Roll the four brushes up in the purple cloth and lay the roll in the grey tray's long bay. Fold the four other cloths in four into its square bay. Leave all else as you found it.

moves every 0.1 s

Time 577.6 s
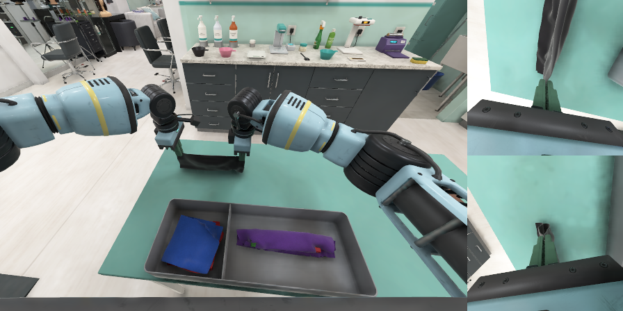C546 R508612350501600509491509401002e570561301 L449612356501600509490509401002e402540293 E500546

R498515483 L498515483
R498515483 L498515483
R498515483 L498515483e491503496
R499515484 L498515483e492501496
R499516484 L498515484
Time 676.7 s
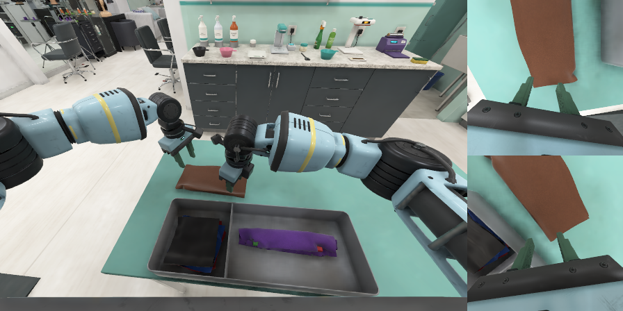C546 R501617327493599508553497585050e578563300 L457617353509600498447503415050e404548294 E500546

R489501497501516503500 L514501514497516499500
R488500497500516503500 L514500514498516499500
R487500497500516503500 L514500511498516499500
R487500498501515503505 L513500509498516499505
R488500499501515503500 L513500507498516499500
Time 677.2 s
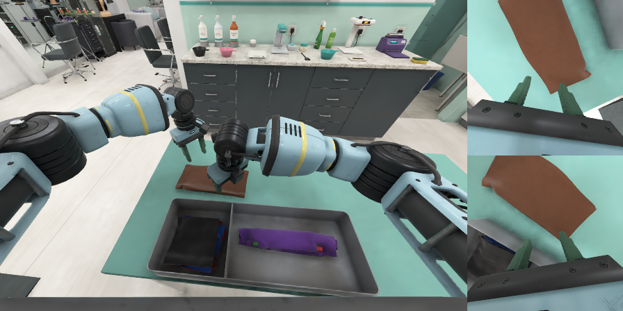C546 R495617326491599512576499565055e574565300 L464617359509599489424500435055e419551299 E500546

R488500499501516502500 L512500504499516499500
R489500500500516501500 L512500502499516500500
R489501500500516501500 L511501500499516500500
R490503502500516501500 L511503499499516500500
R490505503501516500503 L511505499499516499503
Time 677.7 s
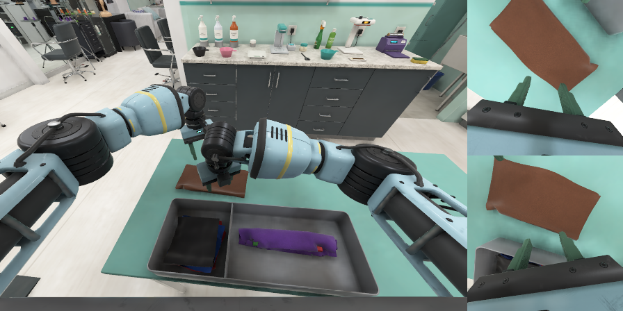C546 R489618326493599515592500540055e567567300 L471618360506599484408500461055e430553301 E500546

R491506504501516500500 L511506498499516499500
R490507505501516500500 L510508498499516500500
R491508507501516500500 L510509497499516500500
R492509506501515500500 L509509496499515500500e515502500
R495506504501509500500 L505506497499509500500e509497501
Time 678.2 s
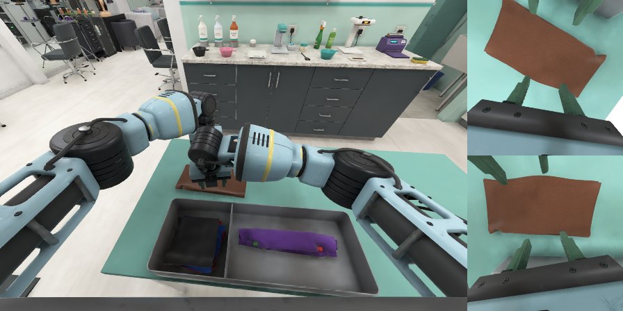C546 R484622329498598518599499512058e559569299 L476622358502598481401500488058e439555301 E500546

R498502501501503500500 L502502499500503500500e504495501
L500500500e501495501
R498502501500503500500 L502501499500503500500e503496500
R495508504501509500500 L505507496499509500500
R492509507501513500500 L508510494499513500500
